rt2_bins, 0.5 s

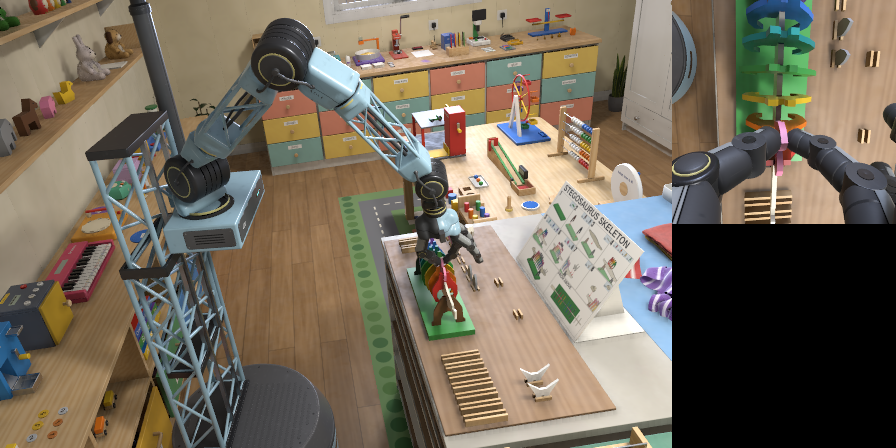R 710 -66 209, 9 21 -97, 98 13 11, 2, tips 0 -14 175, 30 95 176, 0 11 178, -30 95 176. Camera 612 -1371 1071, -12 87 -48, 99 7 -12

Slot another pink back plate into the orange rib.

0 128 128 128 128 128 128 240 128 124 128 128 128 128 128 131 128 128 128 128
